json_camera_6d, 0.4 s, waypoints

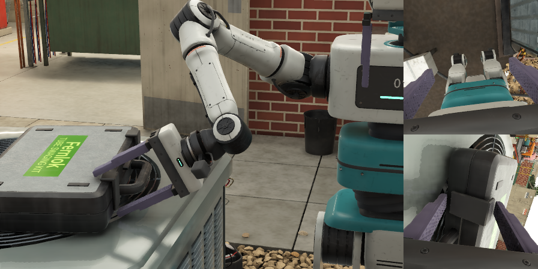R -172 108 1292, -88 42 20, -46 -85 -24, 81. L 383 -100 1280, 1 95 30, -96 -7 26, 128. Camera 1562, -1 -95 -30
{"right": {"position": [-0.172, 0.108, 1.292], "rotation": [-0.070, 0.305, -0.950, -0.462, -0.854, -0.240], "gripper": 0.081}, "left": {"position": [0.383, -0.100, 1.280], "rotation": [-0.265, 0.296, -0.918, -0.964, -0.070, 0.256], "gripper": 0.128}}

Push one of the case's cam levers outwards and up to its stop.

{"right": {"position": [-0.173, 0.107, 1.292], "rotation": [-0.070, 0.305, -0.950, -0.462, -0.854, -0.240], "gripper": 0.057}, "left": {"position": [0.383, -0.100, 1.280], "rotation": [-0.265, 0.296, -0.918, -0.964, -0.070, 0.256], "gripper": 0.128}}
